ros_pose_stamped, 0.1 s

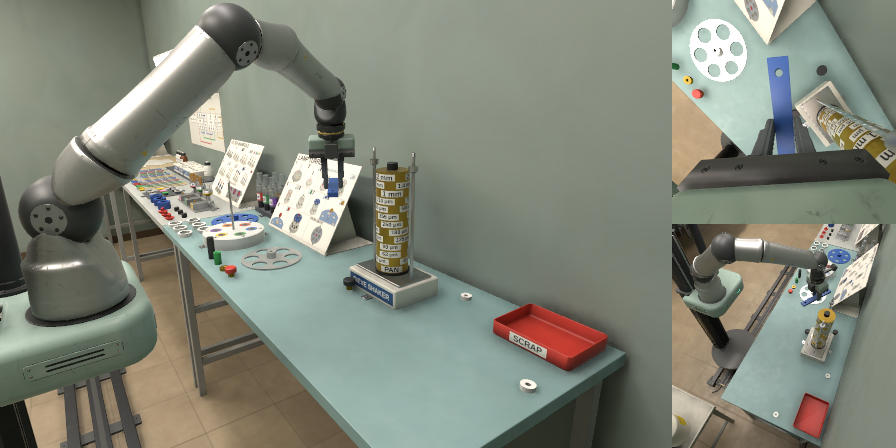R 628 130 271, 8 11 -99, 84 -55 0, 26. Base. Camera 44 -810 500, 51 81 -29, 84 -54 -3
pose: {position: {x: 0.6285, y: 0.1302, z: 0.2706}, orientation: {x: -0.878, y: -0.474, z: -0.063, w: 0.032}}
gripper: {position: 0.0255}
base: {forward: 0.0000, left: 0.0000, turn_left: 0.000}

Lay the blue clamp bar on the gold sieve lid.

pose: {position: {x: 0.6346, y: 0.0967, z: 0.3036}, orientation: {x: -0.838, y: -0.541, z: -0.060, w: 0.036}}
gripper: {position: 0.0000}
